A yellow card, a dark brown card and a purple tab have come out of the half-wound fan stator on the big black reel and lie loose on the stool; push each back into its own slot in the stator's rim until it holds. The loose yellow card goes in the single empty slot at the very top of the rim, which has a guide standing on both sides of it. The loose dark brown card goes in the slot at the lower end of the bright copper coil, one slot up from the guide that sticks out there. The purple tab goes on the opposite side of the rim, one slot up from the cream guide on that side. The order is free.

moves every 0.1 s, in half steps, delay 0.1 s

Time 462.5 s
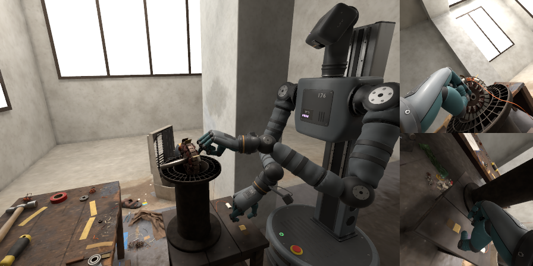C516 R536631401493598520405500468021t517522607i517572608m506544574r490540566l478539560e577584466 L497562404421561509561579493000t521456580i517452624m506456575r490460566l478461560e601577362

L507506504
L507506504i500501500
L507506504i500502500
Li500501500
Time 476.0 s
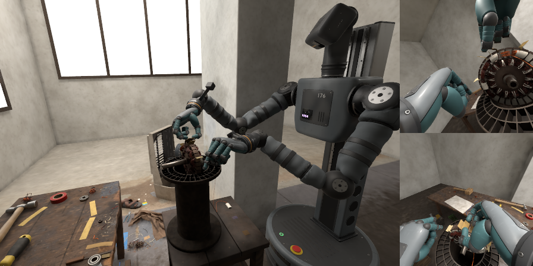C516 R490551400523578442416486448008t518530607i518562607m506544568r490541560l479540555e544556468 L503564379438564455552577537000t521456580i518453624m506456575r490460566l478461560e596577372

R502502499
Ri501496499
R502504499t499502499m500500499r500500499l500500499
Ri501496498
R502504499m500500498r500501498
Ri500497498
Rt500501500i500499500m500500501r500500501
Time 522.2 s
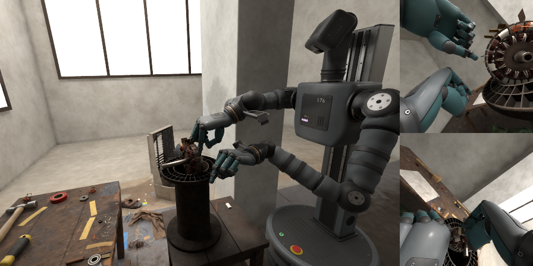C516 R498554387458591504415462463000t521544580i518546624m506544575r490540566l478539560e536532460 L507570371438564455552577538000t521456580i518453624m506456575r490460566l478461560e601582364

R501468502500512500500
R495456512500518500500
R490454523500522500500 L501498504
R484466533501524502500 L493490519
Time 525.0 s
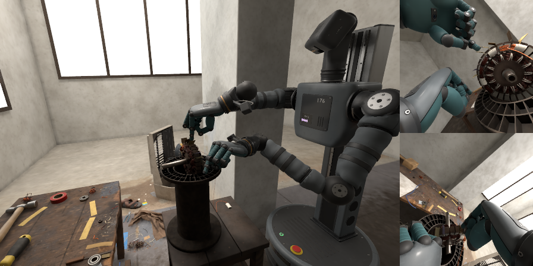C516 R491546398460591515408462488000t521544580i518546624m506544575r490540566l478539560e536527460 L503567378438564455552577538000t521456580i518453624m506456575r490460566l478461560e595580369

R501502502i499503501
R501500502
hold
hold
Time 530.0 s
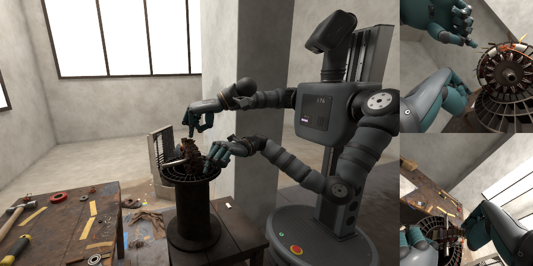C516 R491544397460591515408462488000t521544580i518546624m506544575r490540566l478539560e536526459 L503567378438564455552577538000t521456580i518453624m506456575r490460566l478461560e595580369

R495496514500506500500 L509502502496492507500
R490494525500512500500 L514502505491486511500
R483494538500518500500 L516502506487482514500
R479496545500522500500 L516500504489482513500
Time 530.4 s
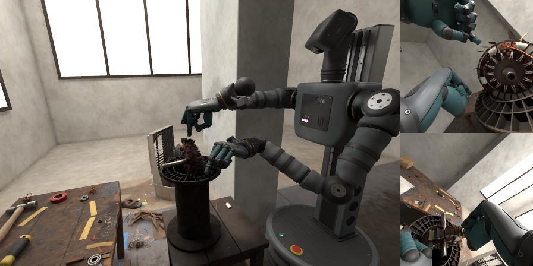C516 R490543400461591517408462492000t521544580i518548625m506544575r490540566l478539560e536526459 L504567378438560449546580538000t521456580i518453624m506456575r490460566l478461560e595581371

R479504545500524500500 L511500501494490508500
R480514541500522500500
R484518531502518499500 L502500499
R490514523502514501500e500498506
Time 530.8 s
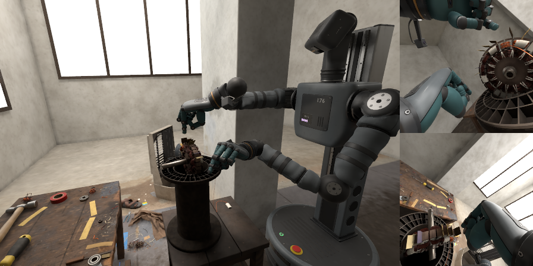C516 R485544410465591523408462508000t521544580i518548625m506544575r490540566l478539560e535526461 L506567378439553441538585537000t521456580i518453624m506456575r490460566l478461560e595581373

R497506513e499496504
R499500504500502500500e501500502
Re501504498
hold
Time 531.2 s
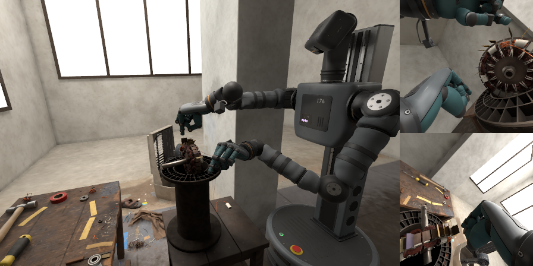C516 R483546413466591526408462514000t521544580i518548625m506544575r490540566l478539560e535526462 L506567379439553441538585537000t521456580i518453624m506456575r490460566l478461560e595581373

hold
R504504501
R506510500
R506510498
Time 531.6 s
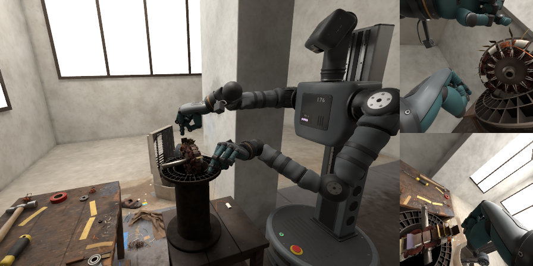C516 R483547413467591526408462514000t521544580i518548625m506544575r490540566l478539560e535527462 L506567379439553441538585537000t521456580i518453624m506456575r490460566l478461560e595581373

R503506497
R504504499
R502504499
R502502499
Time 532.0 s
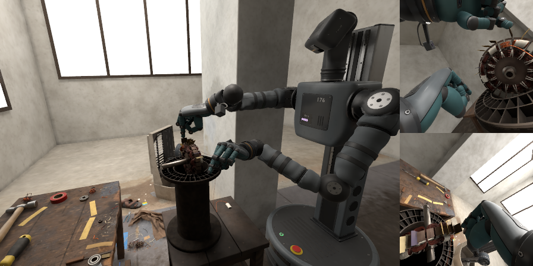C516 R484549413467591526408462514000t521544580i518548625m506544575r490540566l478539560e535528462 L506567378439553441538585537000t521456580i518453624m506456575r490460566l478461560e595581373

Ri499500500
R502502499
hold
R504502499
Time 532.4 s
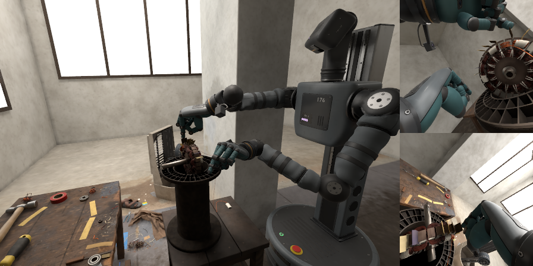C516 R484549413467591526408462514000t521544580i517548625m506544575r490540566l478539560e535528462 L506567378439553441538585537000t521456580i518453624m506456575r490460566l478461560e595581373

R503502497
hold
hold
hold
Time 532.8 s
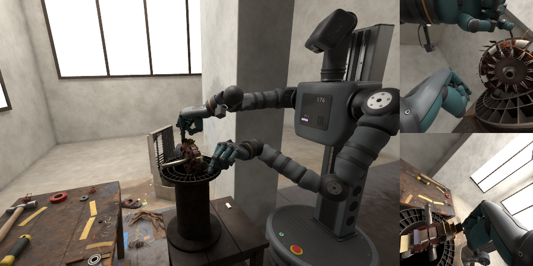C516 R484549412467591526408462514000t521544580i517549625m506544575r490540566l478539560e536528462 L506567379439553441538585537000t521456580i518453624m506456575r490460566l478461560e595581373

R502502499i500498499
hold
R502502501
R501500502i499500500
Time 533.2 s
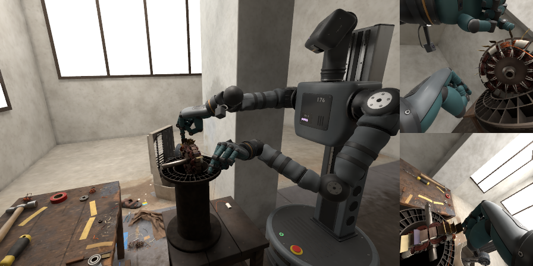C516 R484550412467591526408462514000t521544580i517549625m506544575r490540566l478539560e536528462 L506567379439553441538585537000t521456580i518453624m506456575r490460566l478461560e595581373

R501496504i500501500
R501490504i499500500
R501482504i500497499
R501480504i500498500
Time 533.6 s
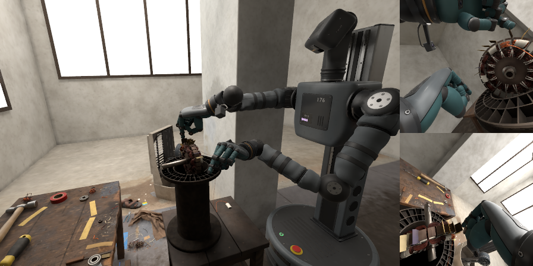C516 R484549413467591526408462514000t521544580i517549625m506544575r490540566l478539560e535528462 L506567378439553441538585537000t521456580i518453624m506456575r490460566l478461560e595581373

R502488501
R502496501
R502498499
hold
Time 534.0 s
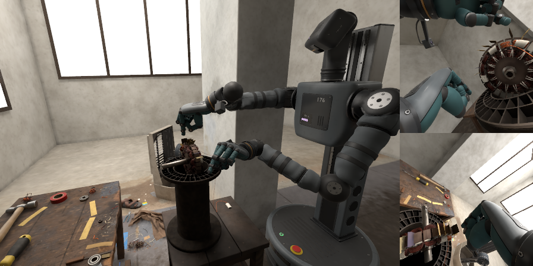C516 R484547413467591526408462514000t521544580i517547624m506544575r490540566l478539560e535527462 L506567378439553441538585537000t521456580i518453624m506456575r490460566l478461560e595581373

R502496499 L504498499
R502480501498496501500 L519498495
R504462501499490502500 L536496488
R509450495499488502500 L544494486
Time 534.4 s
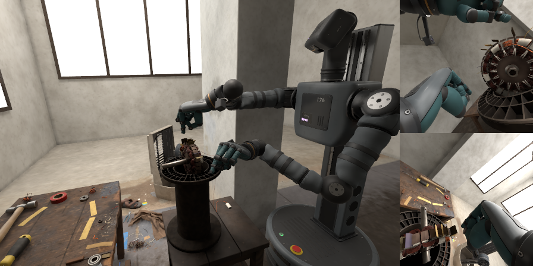C516 R484544413466591525408462512000t521544580i517546624m506544575r490540566l478539560e535526463 L509567378439553442538585537000t521456580i518453624m506456575r490460566l478461560e596581373

R514448490496488501500 L542496487
R515452488496488501500 L534496489
R515460488499490502500 L526496491
R514468490499492502500e501480498 L515498494
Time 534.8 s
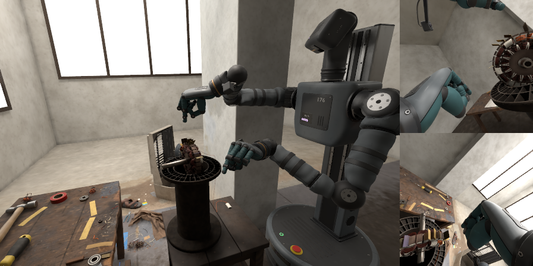C516 R486533411463591519408461504000t521544580i517546624m506544575r490540566l478539560e535522464 L517566375439553442538585537000t521456580i518453624m506456575r490460566l478461560e602584369

R512476492498494501500
R505486496
R504496499500498500500
hold
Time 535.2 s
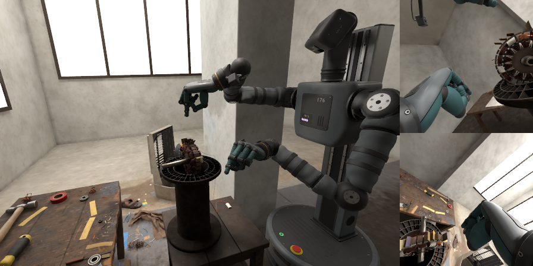C516 R488529409461591517408461501000t521544580i517546624m506544575r490540566l478539560e535518464 L518566374439553441538585537000t521456580i518453624m506456575r490460566l478461560e604584368

hold
hold
hold
hold
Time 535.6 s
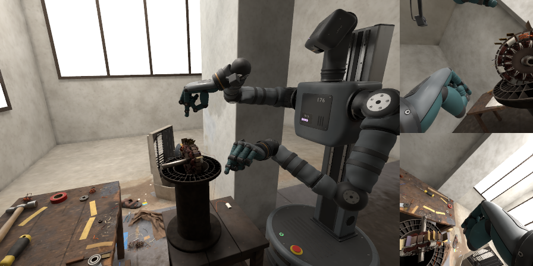C516 R488529409461591517408461501000t521544580i517546624m506544575r490540566l478539560e535518464 L518565374439553441538585537000t521456580i518453624m506456575r490460566l478461560e604584368

hold
hold
hold
hold
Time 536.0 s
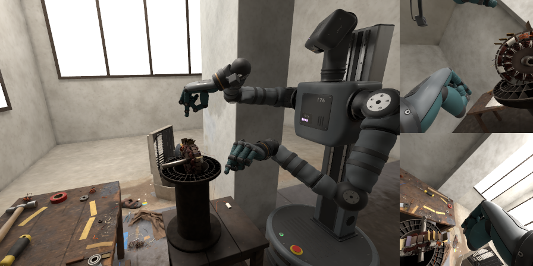C516 R488529409461591517408461501000t521544580i517546624m506544575r490540566l478539560e535518464 L518565374439553441538585537000t521456580i518453624m506456575r490460566l478461560e604584368

done
